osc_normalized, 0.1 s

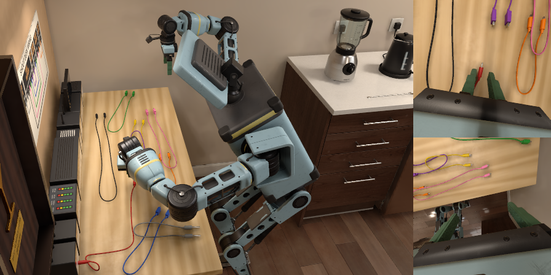R 313 -475 285, 0 0 -100, 0 -100 0, 110. L 525 12 59, -4 -36 -93, -99 11 0, 26. Base. Camera 568 1290 1184, -21 -78 -59, -97 22 5

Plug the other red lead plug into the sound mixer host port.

[0.000, 0.000, 0.000, 0.000, 0.000, 0.000, -1.00, 0.001, 0.005, -0.063, 0.000, 0.000, 0.000, 0.53, 0.000, 0.000, 0.000]
